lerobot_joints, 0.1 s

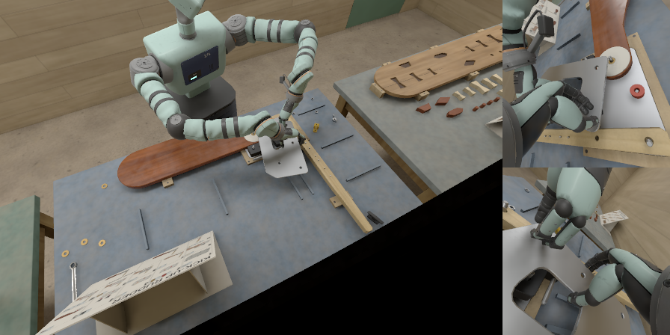R joints 92 28 -64 66 102 -57 7, 632 71 81, 7 13 -99, 48 86 15, 55, tips 14 8 105, 17 76 105, 4 76 105. L joints 96 58 -73 93 126 -81 6, 540 126 97, -9 24 -97, -31 91 26, 13, tips 13 -26 104, 18 -52 105, 3 -52 105. Torso joints 191. Base. Camera 983 -403 845, -41 31 -85, 64 77 -3
{"right_j1.pos": 91.7, "right_j2.pos": 28.3, "right_j3.pos": -64.4, "right_j4.pos": 65.6, "right_j5.pos": 102.3, "right_j6.pos": -56.7, "right_j7.pos": 7.1, "right_grip.pos": 68, "right_thumb_x.pos": 13.8, "right_thumb_y.pos": 8.3, "right_thumb_z.pos": 104.6, "right_index_x.pos": 17.3, "right_index_y.pos": 75.7, "right_index_z.pos": 105.3, "right_middle_x.pos": 3.8, "right_middle_y.pos": 76.1, "right_middle_z.pos": 105.1, "left_j1.pos": 95.6, "left_j2.pos": 58.3, "left_j3.pos": -73.4, "left_j4.pos": 92.7, "left_j5.pos": 126.4, "left_j6.pos": -81.2, "left_j7.pos": 5.9, "left_grip.pos": 16, "left_thumb_x.pos": 13.0, "left_thumb_y.pos": -26.5, "left_thumb_z.pos": 104.1, "left_index_x.pos": 17.6, "left_index_y.pos": -51.6, "left_index_z.pos": 104.8, "left_middle_x.pos": 3.4, "left_middle_y.pos": -51.6, "left_middle_z.pos": 105.2, "t1.pos": 191.4, "forward.pos": 0.0, "left.pos": 0.0, "turn_left.pos": 0.0}

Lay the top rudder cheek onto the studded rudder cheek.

{"right_j1.pos": 92.5, "right_j2.pos": 29.1, "right_j3.pos": -65.7, "right_j4.pos": 67.5, "right_j5.pos": 100.5, "right_j6.pos": -56.7, "right_j7.pos": 11.6, "right_grip.pos": 49, "right_thumb_x.pos": 14.0, "right_thumb_y.pos": 34.3, "right_thumb_z.pos": 99.6, "right_index_x.pos": 17.4, "right_index_y.pos": 58.8, "right_index_z.pos": 104.5, "right_middle_x.pos": 4.2, "right_middle_y.pos": 67.2, "right_middle_z.pos": 104.1, "left_j1.pos": 95.4, "left_j2.pos": 58.7, "left_j3.pos": -73.1, "left_j4.pos": 93.0, "left_j5.pos": 126.8, "left_j6.pos": -81.5, "left_j7.pos": 4.9, "left_grip.pos": 16, "left_thumb_x.pos": 13.1, "left_thumb_y.pos": -26.4, "left_thumb_z.pos": 104.1, "left_index_x.pos": 17.3, "left_index_y.pos": -52.4, "left_index_z.pos": 105.2, "left_middle_x.pos": 3.3, "left_middle_y.pos": -52.1, "left_middle_z.pos": 104.9, "t1.pos": 191.6, "forward.pos": 0.2, "left.pos": 0.1, "turn_left.pos": 0.0}
